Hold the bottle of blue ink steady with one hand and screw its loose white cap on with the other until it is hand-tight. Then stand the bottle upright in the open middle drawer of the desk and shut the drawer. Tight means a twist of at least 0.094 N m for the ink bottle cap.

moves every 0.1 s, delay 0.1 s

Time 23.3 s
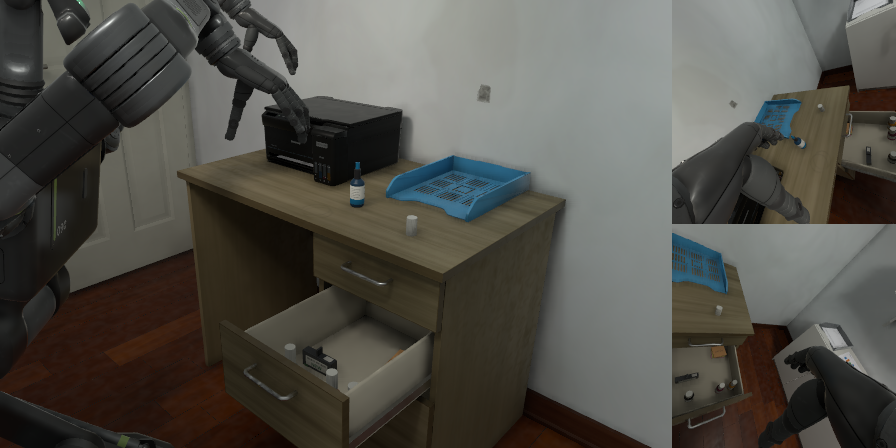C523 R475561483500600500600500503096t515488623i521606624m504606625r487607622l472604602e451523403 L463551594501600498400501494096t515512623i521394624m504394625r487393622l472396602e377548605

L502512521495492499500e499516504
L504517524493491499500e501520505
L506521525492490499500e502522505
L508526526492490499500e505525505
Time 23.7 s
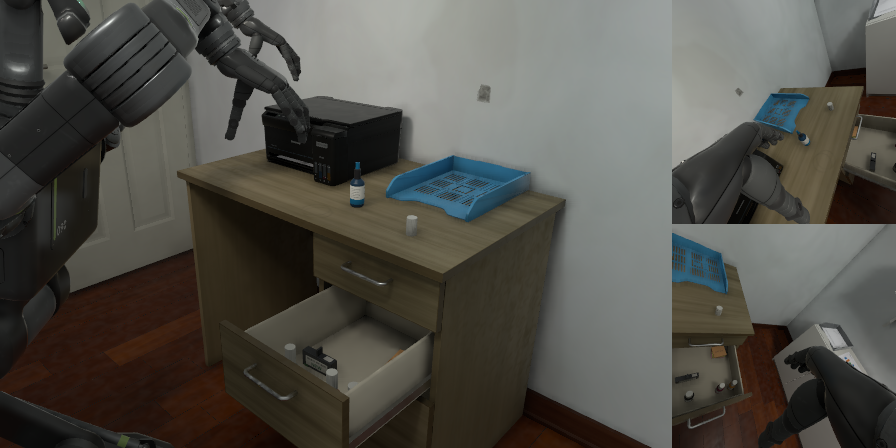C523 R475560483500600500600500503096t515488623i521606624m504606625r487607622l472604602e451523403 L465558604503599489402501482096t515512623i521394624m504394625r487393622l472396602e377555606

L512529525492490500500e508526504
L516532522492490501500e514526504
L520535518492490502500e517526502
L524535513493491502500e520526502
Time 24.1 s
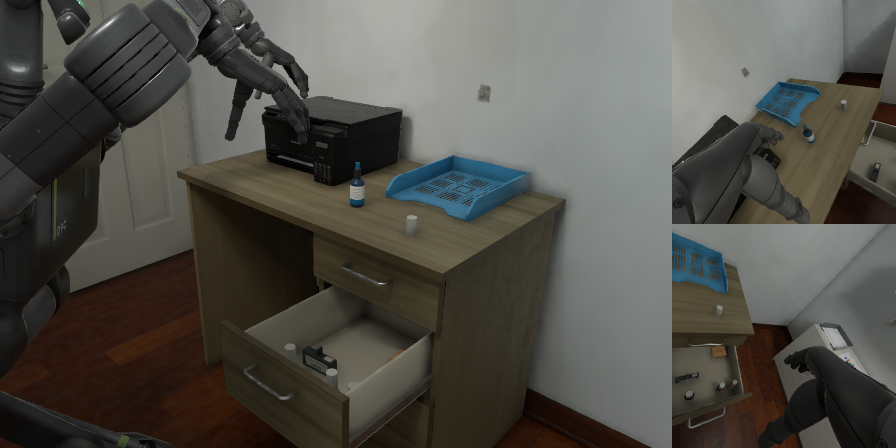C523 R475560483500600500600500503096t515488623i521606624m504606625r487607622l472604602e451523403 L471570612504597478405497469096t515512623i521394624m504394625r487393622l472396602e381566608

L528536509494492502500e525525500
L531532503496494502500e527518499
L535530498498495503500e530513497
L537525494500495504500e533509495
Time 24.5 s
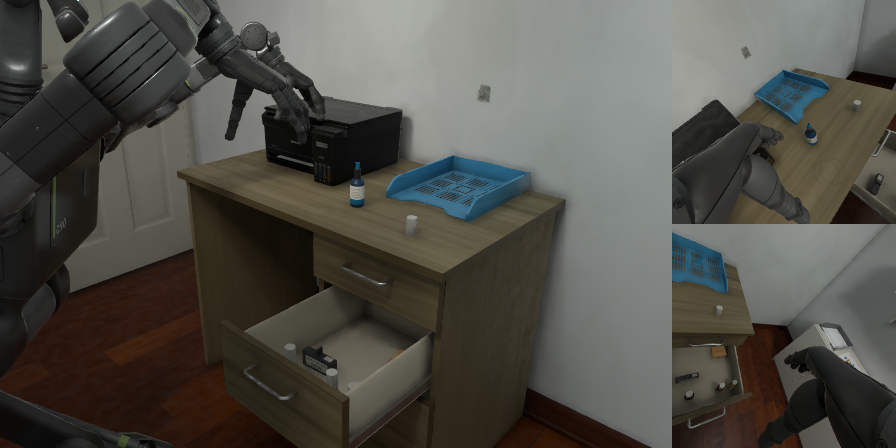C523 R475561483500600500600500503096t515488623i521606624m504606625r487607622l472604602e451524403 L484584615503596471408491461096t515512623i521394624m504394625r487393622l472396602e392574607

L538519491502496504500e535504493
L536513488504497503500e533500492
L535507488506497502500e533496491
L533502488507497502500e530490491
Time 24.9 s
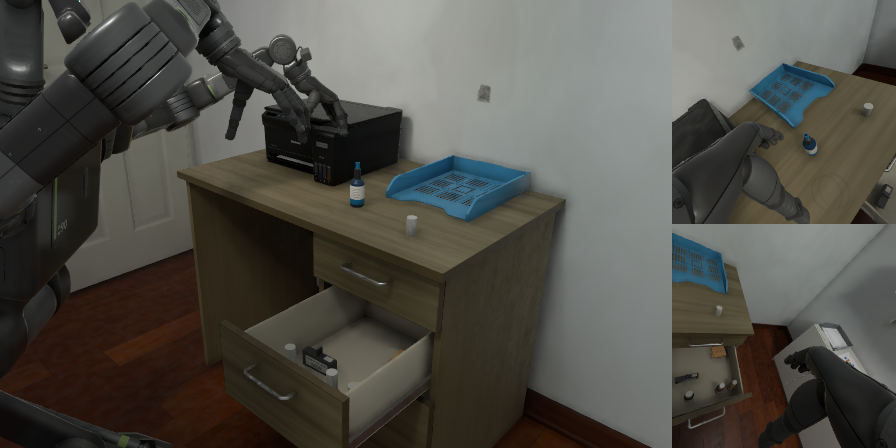C523 R475560483500600500600500503096t515488623i521606624m504606625r487607622l472604602e451523403 L499591611500597475411489456096t515512623i521394624m504394625r487393622l472396602e406574604

L532496489508497501500e529487490
L527491491509498501500e525486490
L524488492510498500500e522485490
L520487494510498500500e520485490
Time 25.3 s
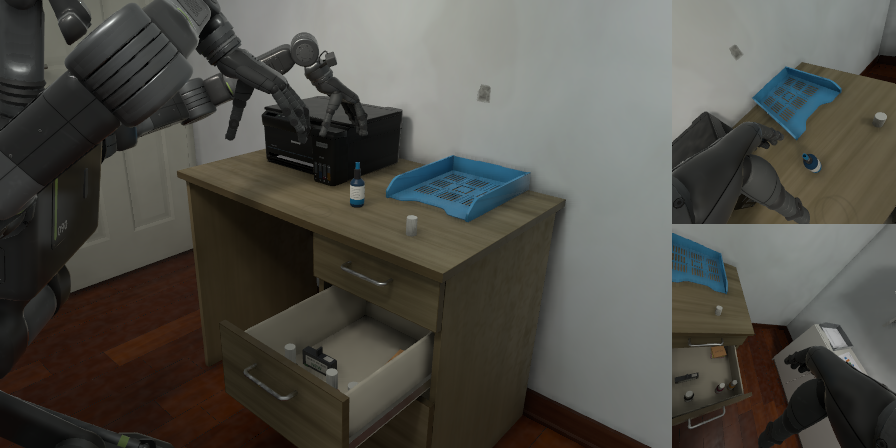C523 R475561483500600500600500503096t515488623i521606624m504606625r487607622l472604602e451523403 L510589608498599487413492452096t515512623i521394624m504394625r487393622l472396602e417568600

L516485495509498499500e514486492
L512486497508498499500e512488493
L509488499506498499500e510491494
L507490498504498499500e507493495
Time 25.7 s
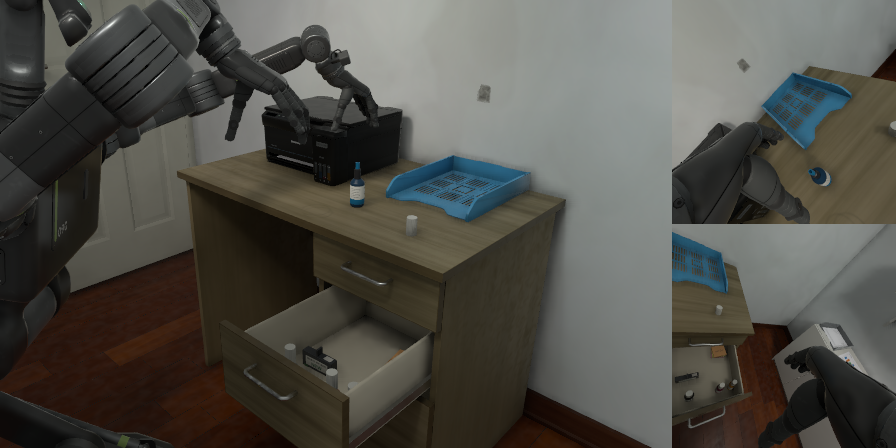C523 R475560483500600500600500503096t515488623i521606624m504606625r487607622l472604602e451523403 L516584607500600497414498449096t515512623i521394624m504394625r487393622l472396602e422563597

L502494499503499500500e504495497
hold
hold
hold
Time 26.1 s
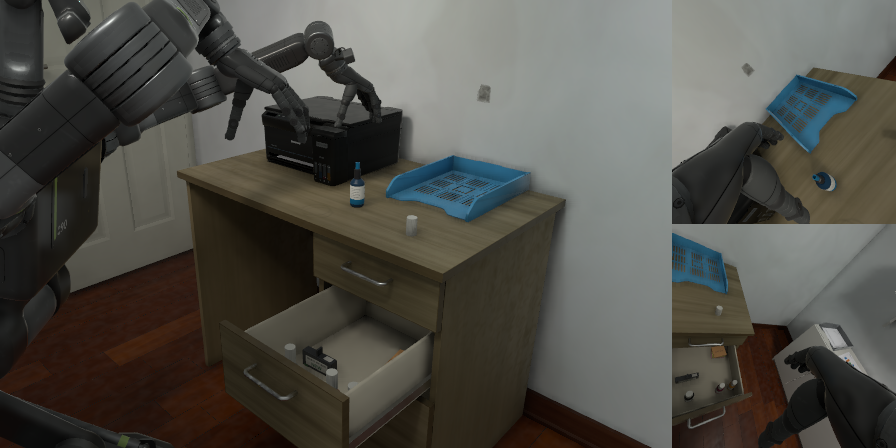C523 R475561483500600500600500503096t515488623i521606624m504606625r487607622l472604602e451523403 L517583608500600500414500448096t515512623i521394624m504394625r487393622l472396602e422562596

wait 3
L499498498
L499497498
L498496498
hold
hold
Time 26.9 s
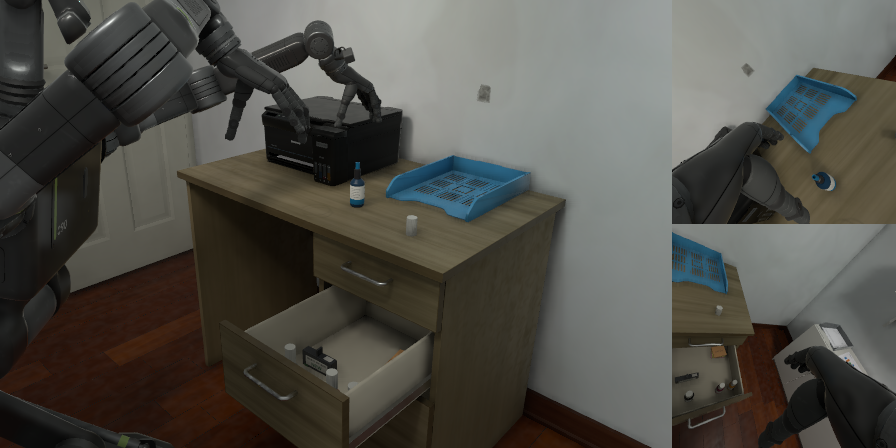C523 R475561483500600500600500503096t515488623i521606624m504606625r487607622l472604602e451523403 L517582607500600500414500448096t515512623i521394624m504394625r487393622l472396602e422562597

hold
R504506498506500500500t500504501i500496501m500496500r500496500l500497502 L499501498t500496501i500504501m500504500r500505500l500503502
R510516497513500500500m500495500r500495500 L499505498t500490501i500510501m500510500r500510500l500507504
R521531494524500501500i500495501m500495500r500495500l500497502 L499510498t500490501i500512501m500512500r500512500l500509504
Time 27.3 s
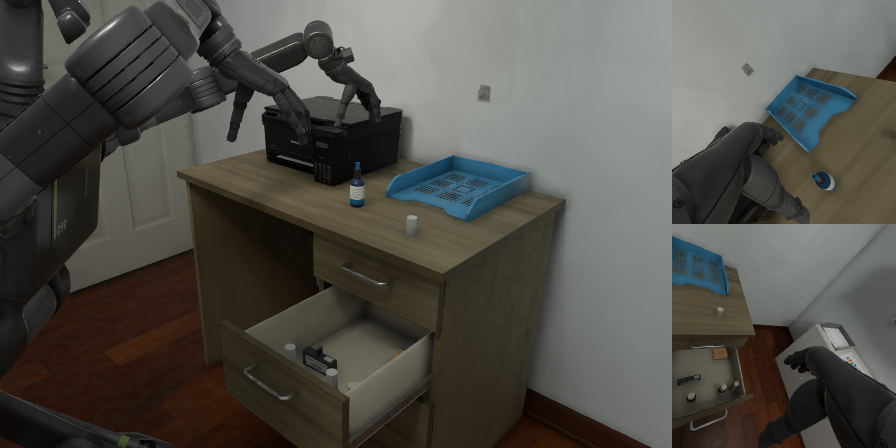C523 R477563483500600507600500503096t515491624i521602625m504603625r488603622l472602604e452526399 L517583607500600500414500448093t515507624i521400625m504398625r488398622l472399604e422562597

R529543493533500501500t500506500i500494500m500495500r500495500l500496502 L500514499t500488500i500512500m500512500r500512500l501509504
R535552493540500501500m500495500r500495500 L500521499t500488500i500511500m500512500r500512500l501508503
R535555494542500501500t500506501i500498500m500499500l500497501 L499524499t500488500i500511500m500512500r500512500l500509502
R535557495544501501500t500517501i500492501m500495500 L498527500500500499500t500498500i500500499m500501500r500506500
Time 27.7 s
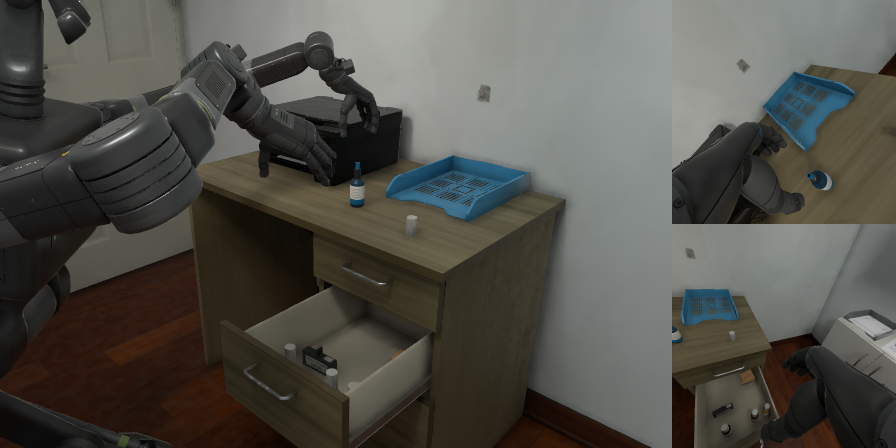C523 R490582483498584554600500503085t515497624i521596625m504598625r488597622l472598606e456553378 L517591607499600500414500449063t515492624i521415626m504414625r488414622l473411609e421566598

R534557495543501501500t499500500i500500501m500499500 L498526500t500489500i500505500m500502500r500505500l500506500
R534557495542500501500t500496499i500501499m500499500 L499523499t500499500i500502500m500503500r500502500l500502500
R532554496539500501500i500504499 L499518499t500496500i500506500m500505500r500503500l500503500
R525544497531500501500 L499512499t500499500m500505500
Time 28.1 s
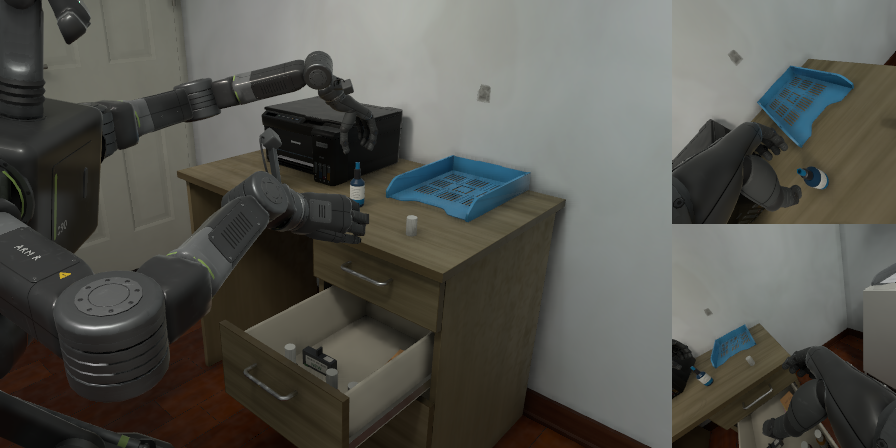C523 R503602483497543590600500504082t515498624i521595625m504596625r488597622l472597606e449588367 L517601607500600500414500449054t515488625i521419625m504418625r488419622l472416609e418569599

R517531497521501500500 L499508500t501486498i500507499m500502499
R509513498511501499500 Lt500499500i500501500m500502500
hold
hold
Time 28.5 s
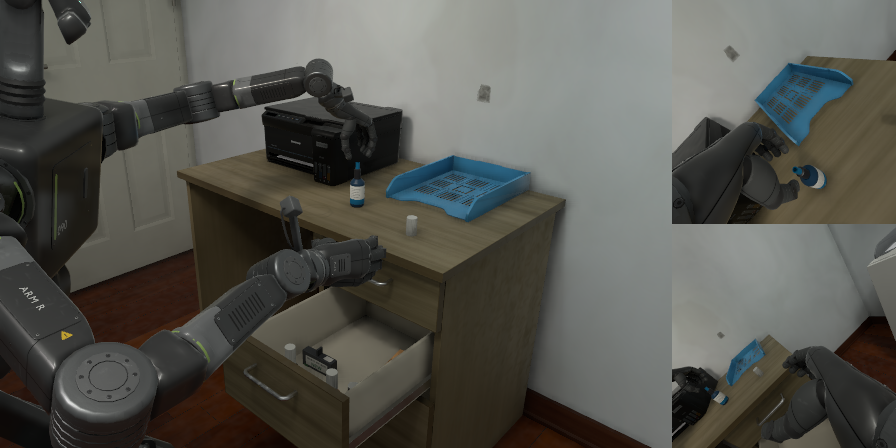C523 R508610483497524597600500503084t515497624i521596625m504596625r488597622l472597606e445602368 L517604607500600500414500449047t515483624i521422625m504420625r488420622l472418609e418570599

R499500499
Li500499500
L499500498t500495500i500505500m500505500r500505500l500506500
L499503498i500505500
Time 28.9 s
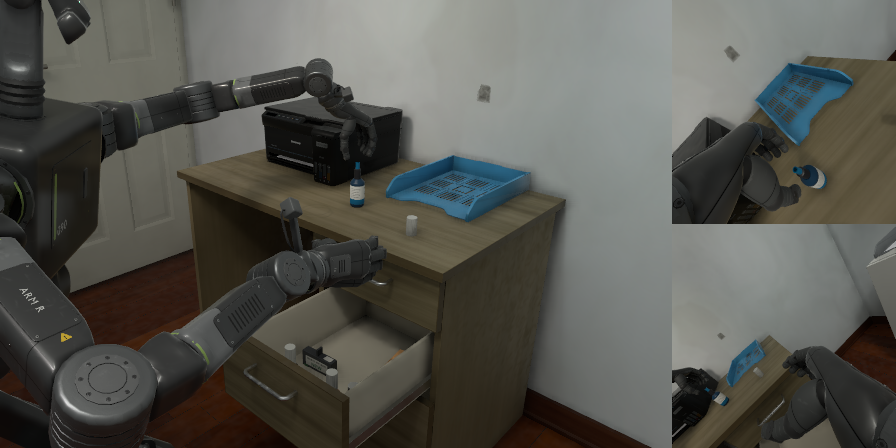C523 R508610483497524597600500503084t515497624i521596625m504596625r488597622l472597606e445602368 L517604607500600500414500449048t515485625i521422625m504422625r488421622l472419609e418570599

L499508498i500505500m500505500r500505500l500506500
L500514498t500496500i500504500m500505500r500505500l500506500
L500518498t500496500i500504500m500505500r500505500l500506500e500503500
L499520497t500496500i500504500m500505500r500505500l500506500e499503501
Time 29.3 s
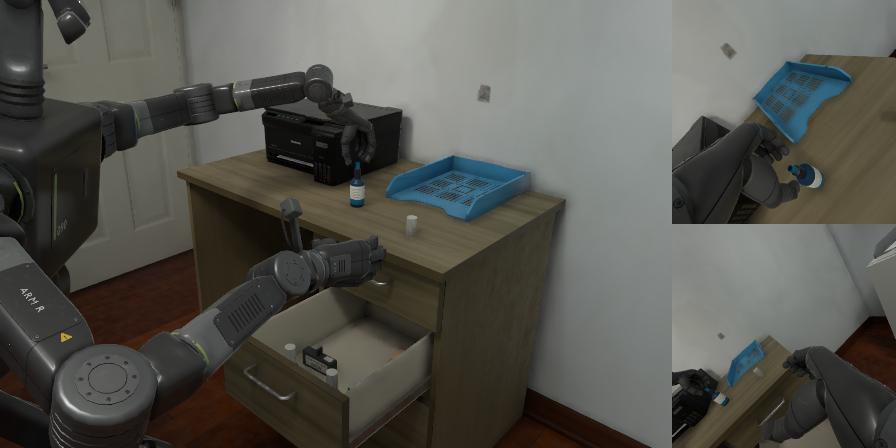C523 R508610483497524597600500503084t515497624i521596625m504596625r488597622l472597606e445602368 L517609607500600500414500449035t515479625i521428625m504429625r488428622l472428609e418571600

L499517497t500495500i500504500m500505500r500505500l500505500
L499514497t500495500i500504500m500505500r500505500l500505500
L499508499t500495500i500504500m500505500r500505500l500505500
L499504499t500495500i500504500m500505500r500505500l501505500
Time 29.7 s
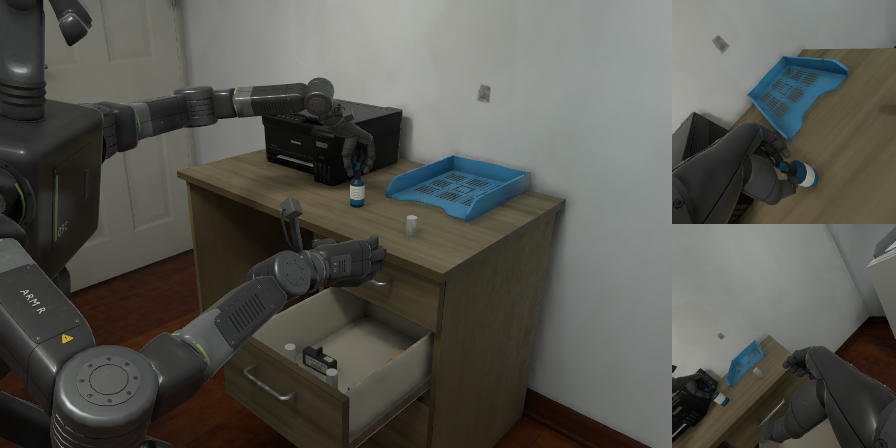C523 R508610483497524597600500503084t515497624i521596625m504596625r488597622l472597606e445603368 L517616606500600500414500449024t515473625i521433625m504435625r488434622l472434609e417573600

Lt500495500i500504500m500505500r500505500l501505500
Lt500495500i500504500m500505500r500505500l500505500
L499498499t500495500i500505500m500505500r500505500l500505500
Lt499495500i500505500m500505500r500505500l500505500
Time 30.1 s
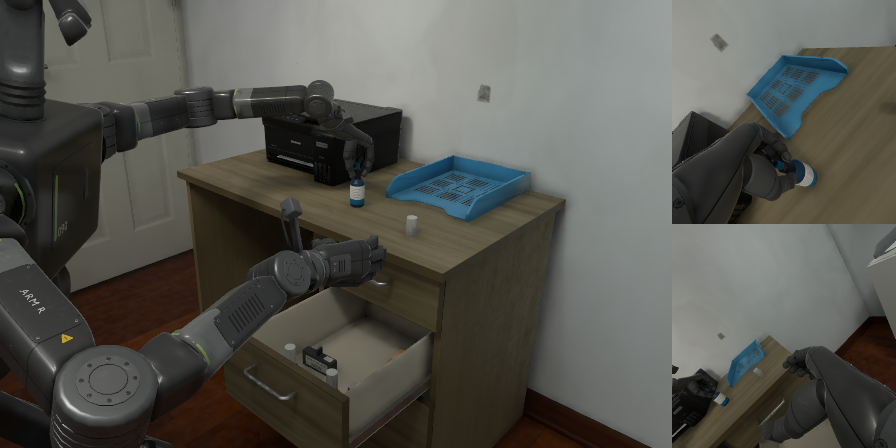C523 R508610483497524597600500503084t515497624i521596625m504596625r488597622l472597606e445603368 L517616606500600500414500449013t516468625i521439625m504441626r488440622l472441609e417573600

Lt499499500i500505500m500500499r500505500l500505500
Li500505500m500500499r500505500l500505500
Lt500493498i500501499m500503499r500504500l500501500
Lt501488497i500502499m500505499
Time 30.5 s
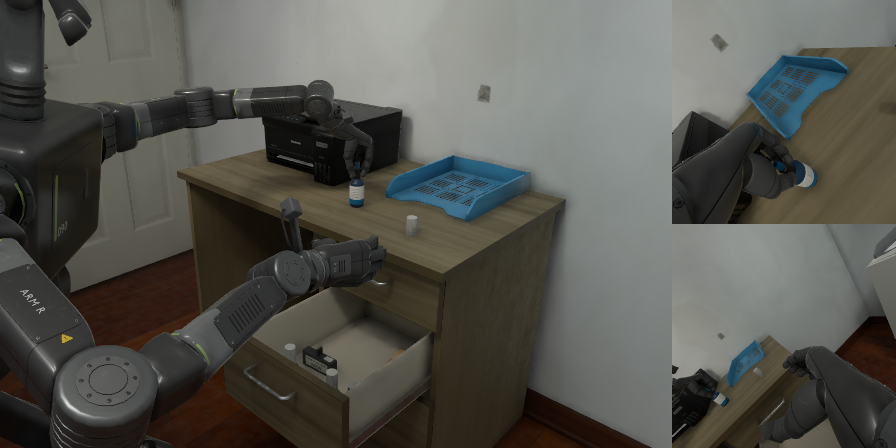C523 R508610483497524597600500503084t515497624i521596625m504596625r488597622l472597606e445603368 L517616606500600500414500449011t515468625i521442626m504441625r488446622l472446609e417573600

L499496499t501489497m500504499
L499492499t501491498i500503499
L499484495
L498475489500502500500t500493498i499504498m500505498
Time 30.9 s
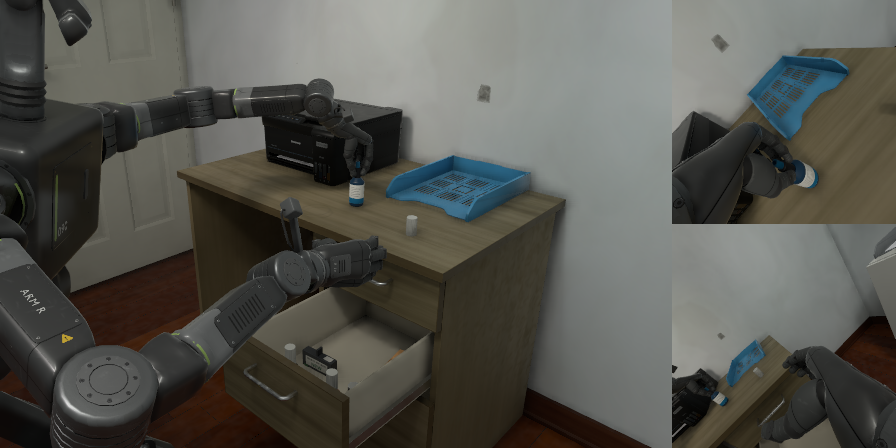C523 R508610483497524597600500503084t515497624i521596625m504596625r488597622l472597606e445603368 L517614606500600500414500449009t516466625i521441626m504441626r488447622l472445609e417572600

L497473474500506500500
L495479455500511500500t500492497
L493488438500516500500t500490497i500505499
L492494429500518500500t500489497m501505498e504498498
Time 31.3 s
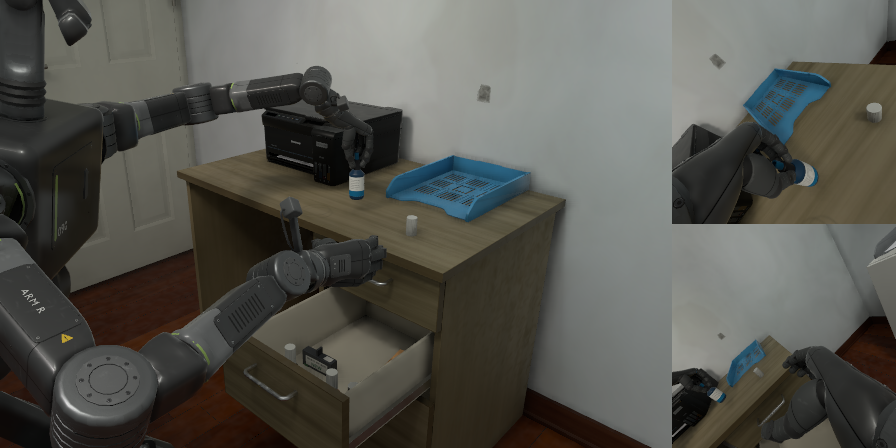C523 R508610483497524597600500503084t515497624i521596625m504596625r488597622l472597606e445603368 L516606590500600500408500460009t516466624i521441625m503442626r488447622l472445609e417571600

R499499500 L492498425500519500500e508497496
R499499501 L492499424500519500500t500490497
R499502505e500510507 L492499426500518500500
R499504510e500516513 L492500431500517500500
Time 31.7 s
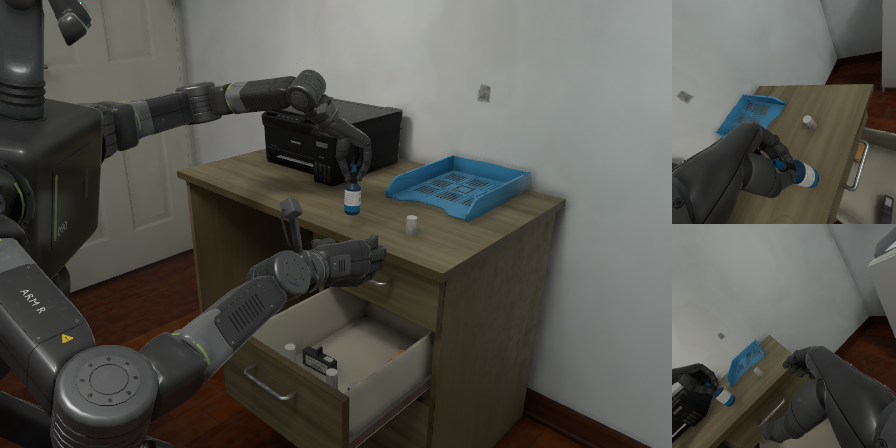C523 R508610484497525597600500503084t515497624i521596625m504596625r488597622l472597606e445604369 L513606561501600500401501485009t516465625i521441626m504441626r488447622l472445609e421570598

R498507517e501520518 L492501434499516500500
R498509522e501522523 L492501437499516500500
R498509521e501521522 L493501439500515500500
R499506515e500515517 L493501439500515500500
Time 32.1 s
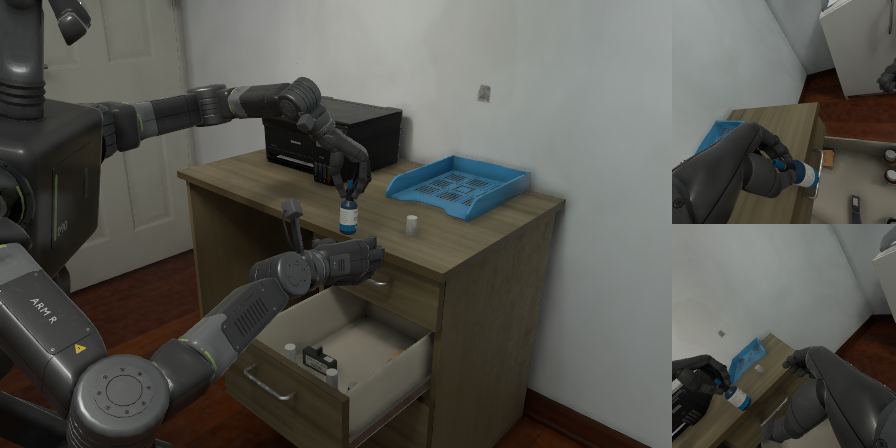C523 R507614492497524597600500503084t515497624i521596625m504596625r488597622l472597606e445612377 L510607536501600500400501506009t516465625i521441626m504441626r488447622l472445609e429571593

R500503508e501508510 L493502439500515500500
L494501442500515500500
L494501451500512500500
L496499464499509500500
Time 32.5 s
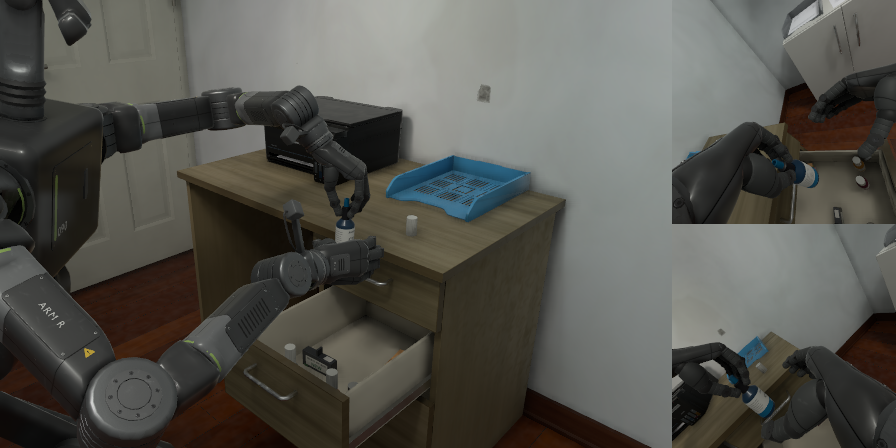C523 R508615494497524597600500503084t515497624i521596625m504596625r488597622l472597606e445614379 L508608513500600500403500526009t516465625i521441626m504441626r488447622l472445609e439571584

L497499479499505500500
hold
hold
L499499500
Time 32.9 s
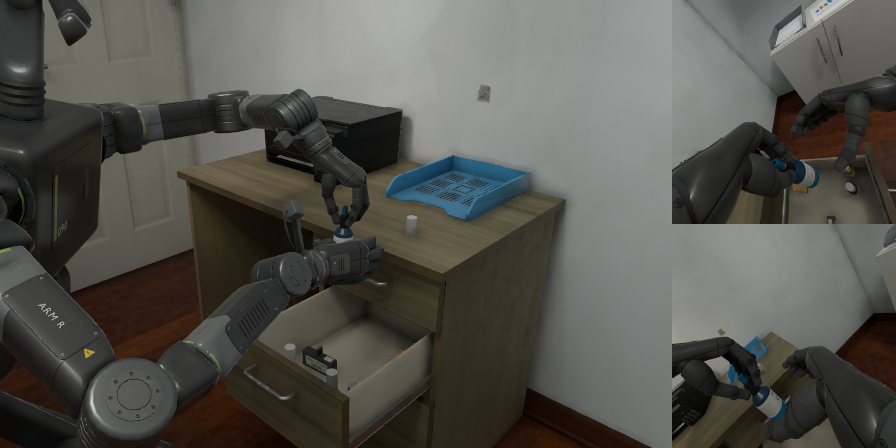C523 R508615494497524597600500503084t515497624i521596625m504596625r488597622l472597606e445614379 L507608508500600500405500530009t516465625i521441626m504441626r488447622l472445609e441572582

hold
hold
hold
R498498499 L499499500
hold
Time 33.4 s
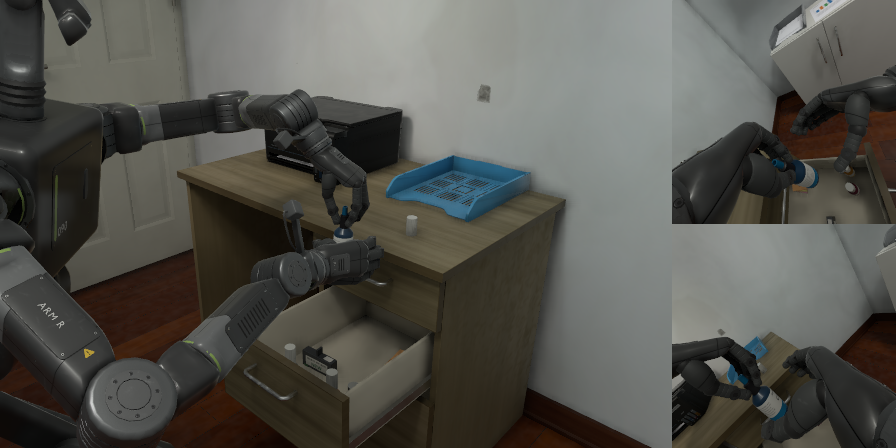C523 R508615494497524597600500503084t515497624i521596625m504596625r488597622l472597606e445614379 L507609508500600499405500530009t516465625i521441626m504441626r488447622l472445609e441572582

hold
hold
R499500503t500504500i500497500m500497500r500497500l501487504
R498501506t500506500i500495500m500495500r500495500l501485504
R498503512t500506500i500495500m500495500r500495500
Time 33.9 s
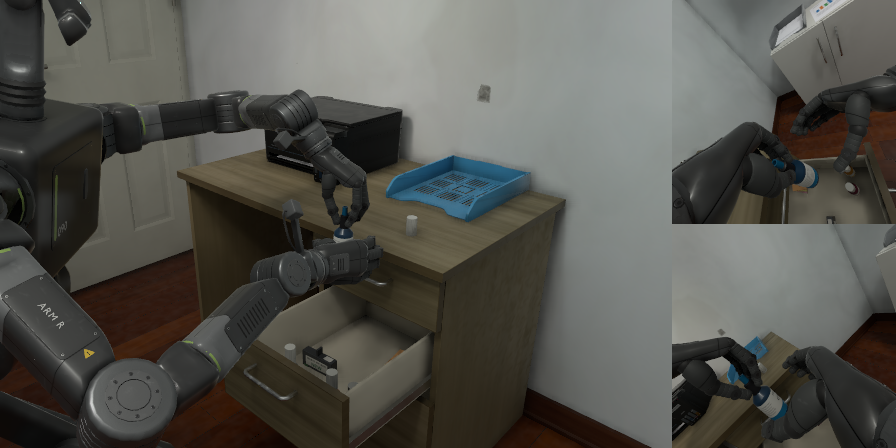C523 R507615495497524597600500503078t515501624i521594625m504594625r488594622l473587609e445615380 L507609508500600499405500530009t516465625i521441626m504441626r488447622l472445609e441572582

R498504516t500506500i500495500m500495500r500495500l500494500e499515519
R498506521t500506500i500495500m500495500r500495500l500496500
R498507522t500506500i500495500m500495500r500495500l500496500
R498506520t500505500i500495500m500495500r500495500l500495500e498513523 L499498500
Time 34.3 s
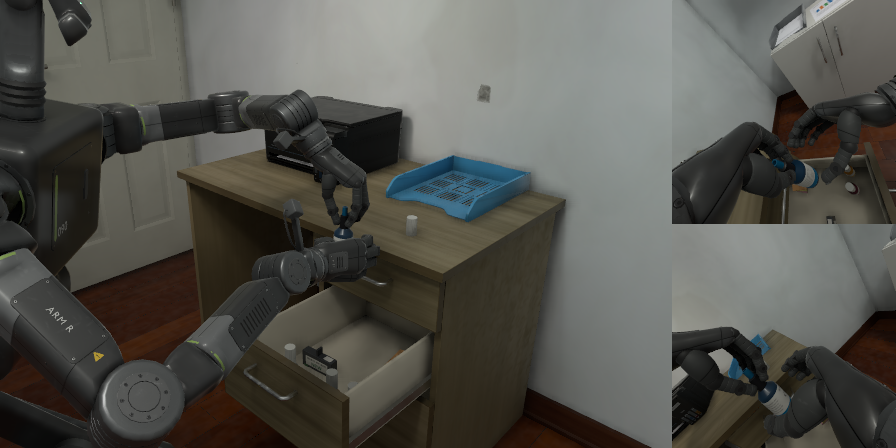C523 R507618502497524597600500503064t515508624i521587625m504587625r488588622l473579609e445620388 L507609508500600499405500530009t516465625i521441626m504441626r488447622l472445609e441572582

R498505517t500505500i500495500m500495500r500495500e496514522
R498503512t500505500i500495500m500495500r500495500l500496500e496511516
R499501507t500504500i500495500m500495500r500495500l500495500
Rt500504500i500495500m500495500r500495500l500495500
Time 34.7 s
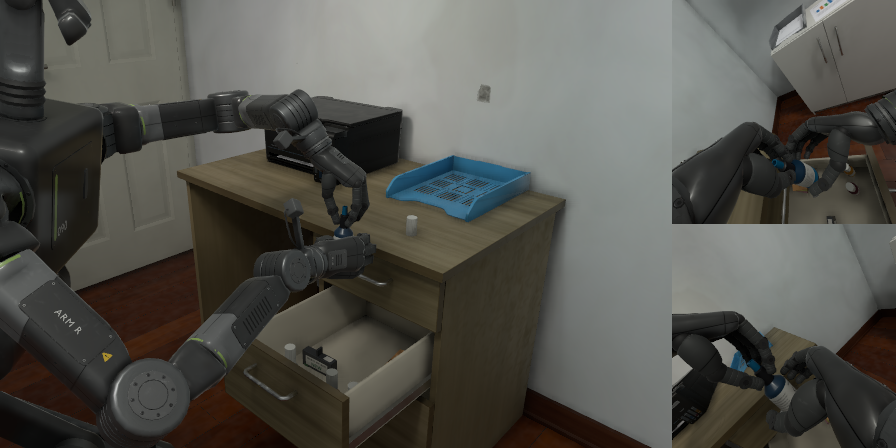C523 R507620508497524597600500503052t515514624i521581625m504581625r488582622l473574609e444624394 L507609509500600499405500530009t516465625i521441626m504441626r488447622l472445609e441572582

R499499500t500504500i500495500m500495500r500495500l500495500
R499499499t500504500i500495500m500495500r500495500l500495500 Lt499491497i499506498
Rt500504500i500495500m500495500r500495500l500495500
Rt500504500i500495500m500495500r500495500l500495500
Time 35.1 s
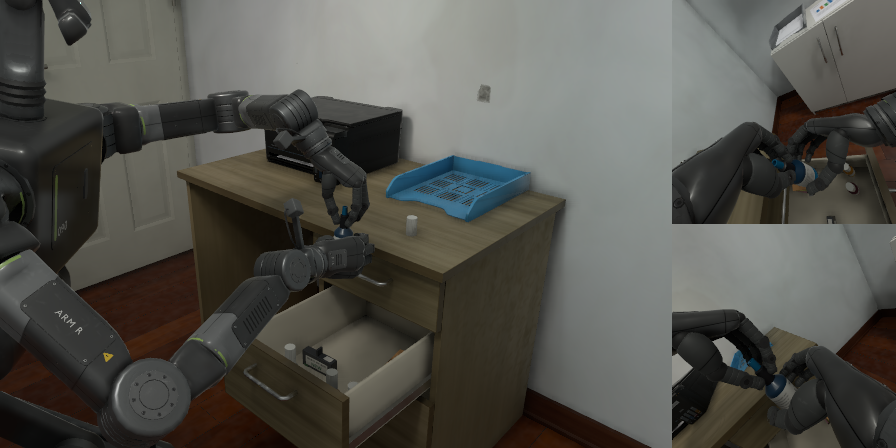C523 R507620508497524597600500503042t515518624i521575625m504575625r488575622l472567609e444625395 L507609509500600499405500530009t515466625i521441625m504441626r488447622l472445609e441572582

Rt500504500i500495500m500495500r500495500l500495500
Rt500504500i500495500m500495500r500495500l500495500
Rt500504500i500501500m500495500r500495500l500495500
Rt500501500i500499500m500499500r500495500l500502500
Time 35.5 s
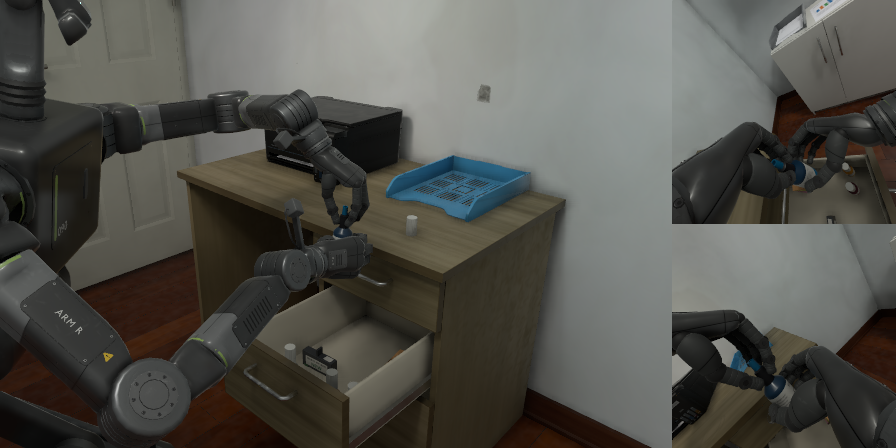C523 R507620508497524597600500503035t515521624i521572626m504570626r488569622l472561609e444625395 L507609509500600499405500530009t515466625i521442625m504441626r488447622l472445609e441572582

Rt500509498i500494499m500498499l500506500
Rt501517496i500490498m500496498
Rt501522494i500488497m500494498r500497499
hold
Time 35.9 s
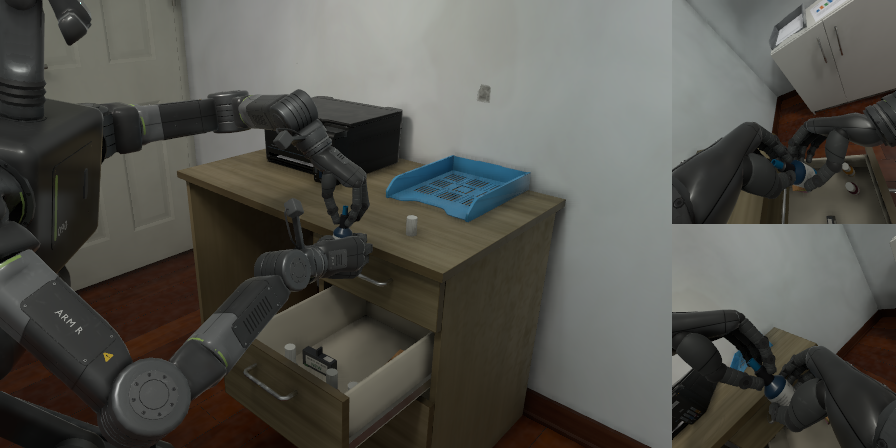C523 R507620508497524597600500503031t515524624i521570625m504570625r488567622l472567609e444625395 L507609509500600499405500530009t515466624i521441625m504441626r488447622l472445609e441572582

Rt501521495i500488497m500493498r500496499l500499500
Rr500497499
L499499499t500495499i500503499m500503499
Ri499488497 Lt501500500i500499500m500501500
Lt500501500m500499500r500499500l500499500
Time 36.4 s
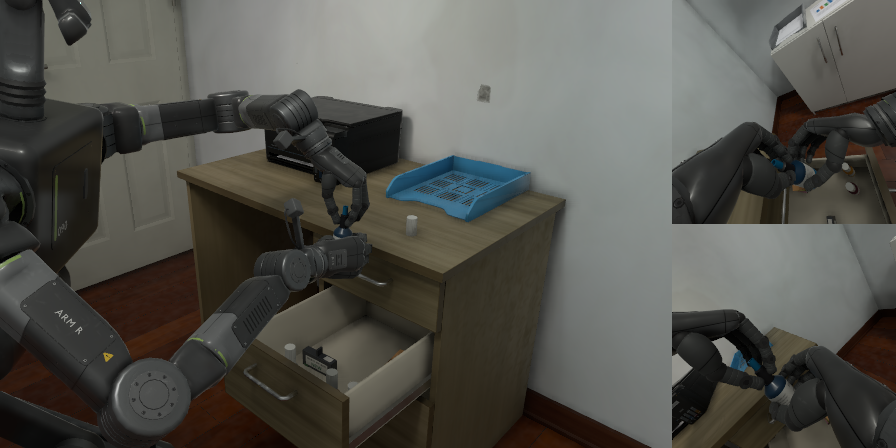C523 R507620508497524597600500503031t515524624i521570625m504569625r487566621l472566609e444625395 L507609509500600499405500530011t516467625i521440625m504441626r488447622l472445609e441572582

Lt500502500i500498500m500498500r500498500l500498500
Lt500502500i500498500m500497500r500497500l500497500
Lt500503500i500497500m500497500r500496500l500496500
Lt500507500i500492500m500492499r500489500l500488500
Lt500512500i500487500m500488499r500485500l500484500
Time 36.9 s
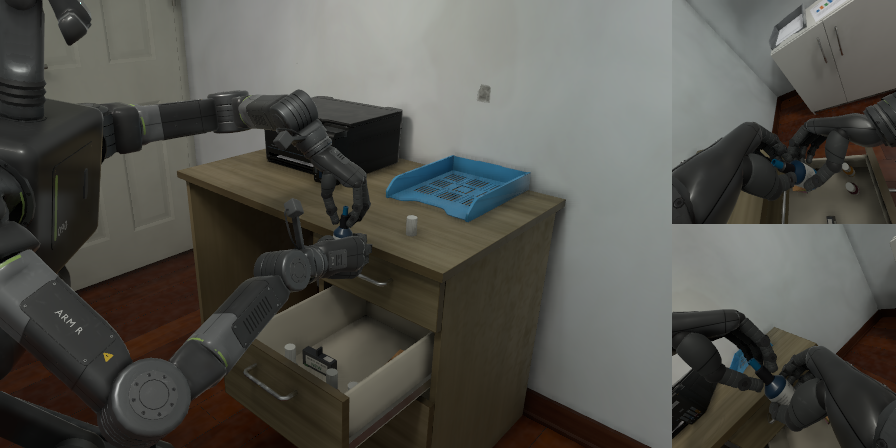C523 R507620508497524597600500503031t515524624i521570625m504569625r487566621l472566609e444625395 L507609508500600499405500530017t515469625i521438625m504437626r488443622l472441609e441572582

Lt500515500i500484500m500486499r500483500l499485501
Lt500516500i500484500m500484500r500482500l500481500
Lr500485500
Ll501491499
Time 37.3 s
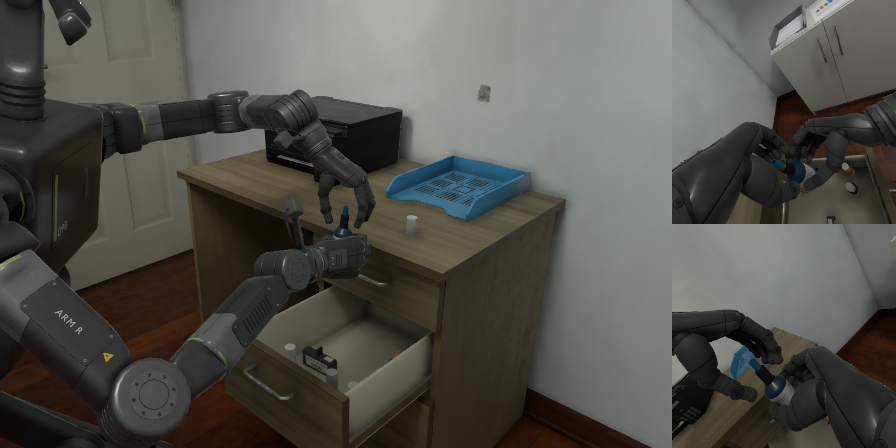C523 R507620508497524597600500503031t515524624i521570625m504569625r487566621l472566609e444625395 L507609508500600499405500530052t515487625i521419626m504420626r488422622l471418610e441572582

hold
hold
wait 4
L499498499
L499497499
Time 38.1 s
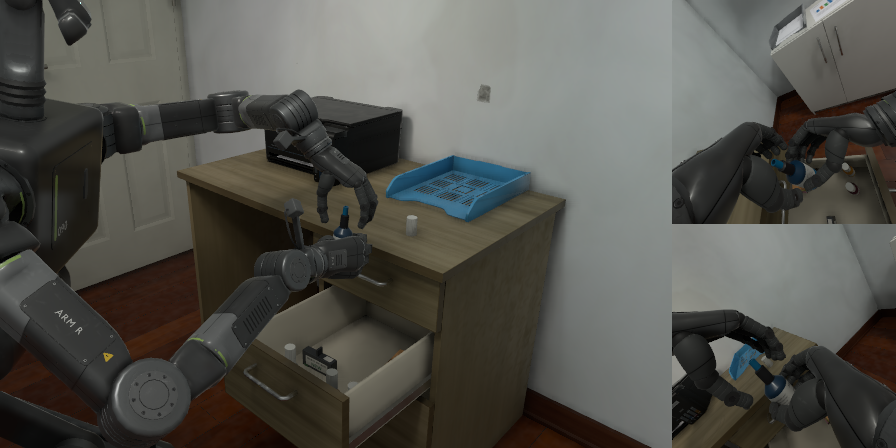C523 R507620508497524597600500503031t515524624i521570625m504569625r487566621l472566609e444625395 L507609509500600499405500530059t515491625i521416625m504416626r488415622l472413609e441572582

L499490499
L499481499
L501472501e502485497
L504467506500498500500
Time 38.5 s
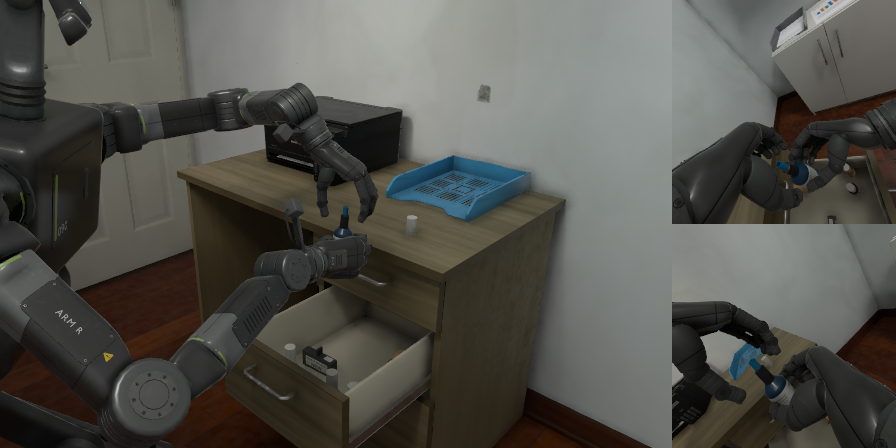C523 R507620508497524597600500503031t515524624i521570625m504569625r487566621l472566609e444624395 L507603509500600499405500530059t515491625i521416625m504416626r488415622l472413609e442569582

L513471516500495500500
L523483530500491500500
L534494543500487500500
L541502553501485500500
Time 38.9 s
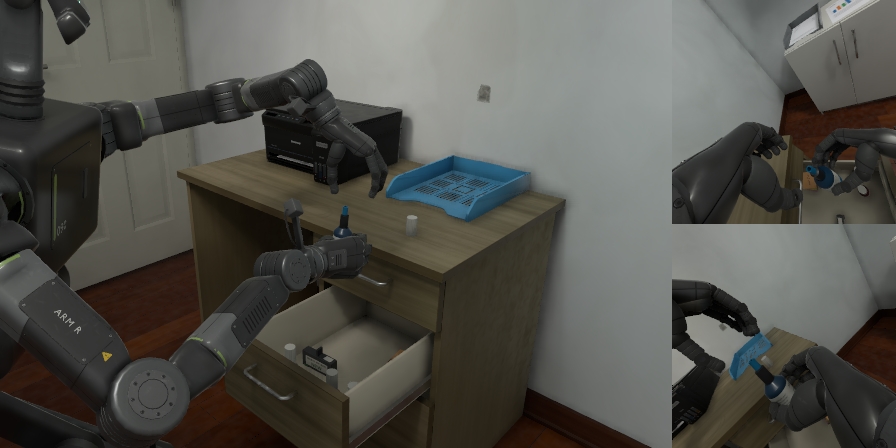C523 R507620508497524597600500503031t515524624i521570625m504569625r487566621l472566609e444624395 L516595519500600499402500519059t515491625i521416625m504416626r488415622l472413609e441566582

L544505555501484500500
L545506557500483499500e505500495
L544506556500483499500e508499491
L544507556501483499500e512499486
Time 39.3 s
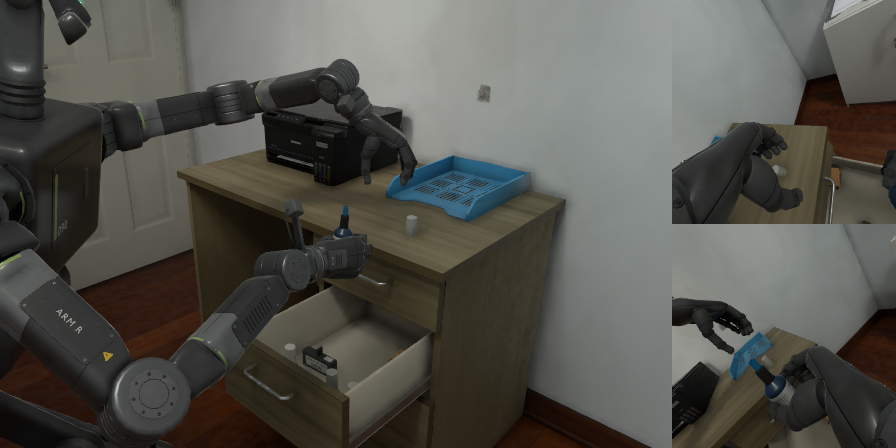C523 R507620508497524597600500503031t515524624i521570625m504569625r487566621l472566609e444624395 L534598542500600499400500497059t515491625i521416625m504416626r488415622l472413609e443566581

L538512548501485499500
Rt500521494 L530520538501488499500
L519529524501493499500
L509536511
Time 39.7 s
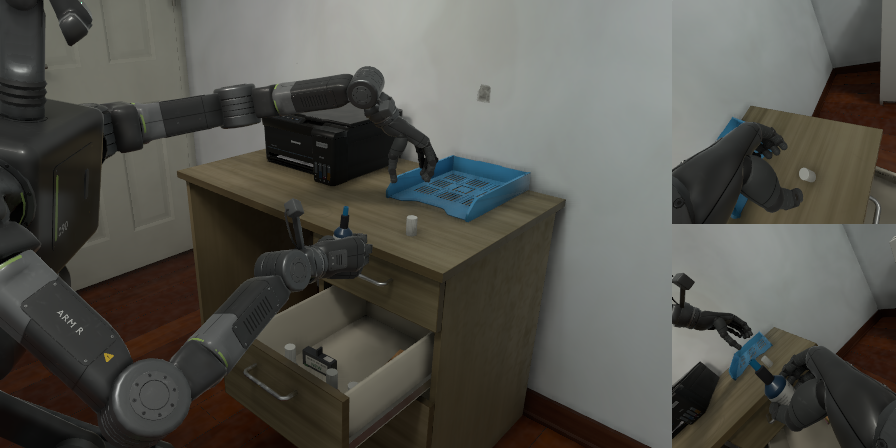C523 R507620508497524597600500503031t515524624i521570625m504569625r487567621l472566609e444625395 L547606558500600499402500481059t515491625i521416625m504416626r488415622l472413609e447569575

L502536503
L499527499
L499515499500499500500
hold
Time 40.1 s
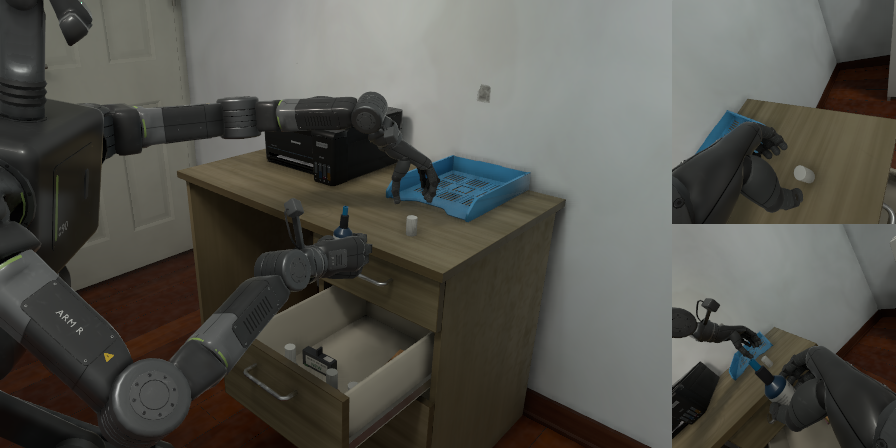C523 R507620508497524597600500503031t515524624i521570625m504569625r487567621l472566609e444625395 L548617559500600500402500480059t515491625i521416625m504416626r488415622l472413609e447574575

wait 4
L499498498
hold
hold
hold
L499501499t500496500i500505500m500505500r500505500l500505500
R499498499501500498500 L499505499
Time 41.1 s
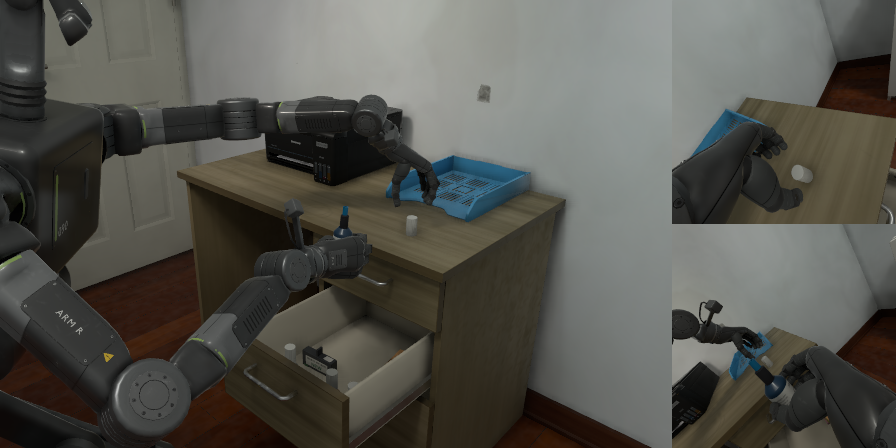C523 R507620508497524597600500503031t515524624i521570625m504569625r487567621l472566609e444625395 L548618559500600500402500479059t515490625i521416625m504416626r488415622l472413609e447574575

R499499499501500495500 L499511499t500496500i500505500m500505500r500505500l500505500
R499499499501500494500e493508504 L499516499t500496500i500505500m500506500r500505500l500505500
R499499500501500495500 L499519499t500496500i500505500m500506500r500505500l500505500
R499499500501500496500 L499520499t500496500i500505500m500506500r500505500l500505500
